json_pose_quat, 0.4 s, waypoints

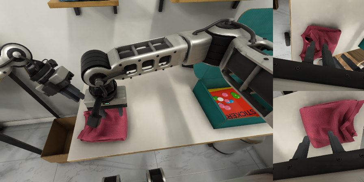R 331 46 878, 5 0 -100, 1 100 0, 48. L 417 173 882, -11 -50 -86, -2 -86 51, 19. Base. Head -8 50. Camera 116 -11 1246, 64 -9 -77, -14 -99 0
{"right": {"position": [0.331, 0.046, 0.878], "rotation": [0.024, 0.007, 1.000, 0.001], "gripper": 0.048}, "left": {"position": [0.417, 0.173, 0.882], "rotation": [0.261, 0.964, -0.023, -0.050], "gripper": 0.019}, "base": [0.000, 0.000, 0.000], "head": [-0.139, 0.874]}

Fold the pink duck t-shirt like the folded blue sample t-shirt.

{"right": {"position": [0.333, 0.038, 0.877], "rotation": [0.017, 0.007, 1.000, 0.002], "gripper": 0.051}, "left": {"rotation": [0.262, 0.964, -0.023, -0.051]}}
